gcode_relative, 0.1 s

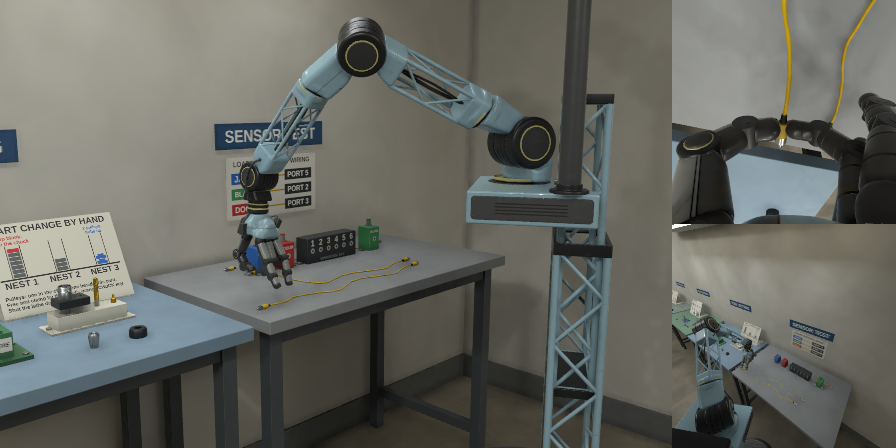R 761 155 924, 5 2 -100, -94 33 -4, 5, tips 0 -16 156, 30 95 176, 0 12 158, -30 104 173. Base. Camera 3 1891 1397, 28 -94 -17, -96 -29 0

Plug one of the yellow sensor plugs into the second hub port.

G91 G1 X-3.3 Y-11.7 Z7.3 A1.3 B-3.2 C-1.8 S0.0
